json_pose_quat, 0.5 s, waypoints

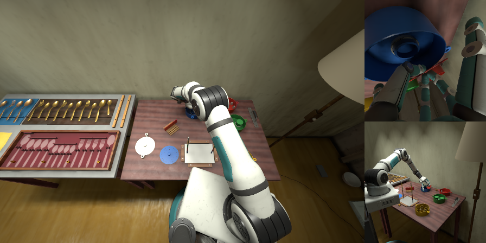R 659 300 61, 43 -51 -75, 48 -58 66, 7, tips 0 -10 145, 107 -35 134, 6 10 146, -7 10 146, -107 -35 134. Base. Camera 8 212 847, 51 17 -84, 32 -95 0
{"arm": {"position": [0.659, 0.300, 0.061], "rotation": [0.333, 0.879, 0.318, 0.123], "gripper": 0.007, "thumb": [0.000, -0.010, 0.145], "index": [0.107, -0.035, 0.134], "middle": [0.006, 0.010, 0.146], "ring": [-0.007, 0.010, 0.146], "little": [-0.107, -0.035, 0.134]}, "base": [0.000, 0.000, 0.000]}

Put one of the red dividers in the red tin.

{"arm": {"position": [0.658, 0.300, 0.064], "rotation": [0.331, 0.880, 0.318, 0.121], "gripper": 0.000, "thumb": [0.000, -0.006, 0.142], "index": [0.096, -0.031, 0.142], "middle": [0.002, 0.004, 0.142], "ring": [-0.003, 0.004, 0.142], "little": [-0.100, -0.032, 0.140]}}
